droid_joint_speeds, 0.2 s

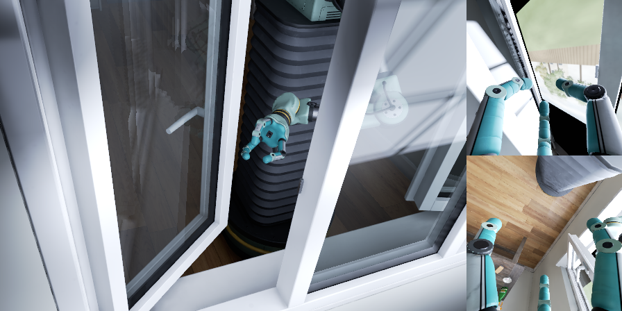R joints 116 10 -82 99 -103 120 142, 383 29 1290, 0 0 -100, 0 100 0, 142, tips 0 -82 147, 71 41 147, -71 41 147. L joints -10 52 -23 120 -22 -96 52, 436 513 1030, 73 68 2, -65 70 -29, 44, tips 0 30 147, 26 -15 146, -26 -15 146. Torso joints 487. Camera 858 1280 1722, -33 -70 -63, -93 36 8

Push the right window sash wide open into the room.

[0.01, 0.00, 0.01, 0.01, 0.00, 0.00, 0.01, 0.00, 0.000, 0.000, 0.000, 0.000, 0.000, 0.000, 0.000, 0.000, 0.000, 0.31, -0.13, -0.14, -0.13, 0.03, 0.03, -0.16, 0.69, 0.000, 0.000, 0.000, 0.000, 0.000, 0.000, 0.000, 0.000, 0.000, -0.002]
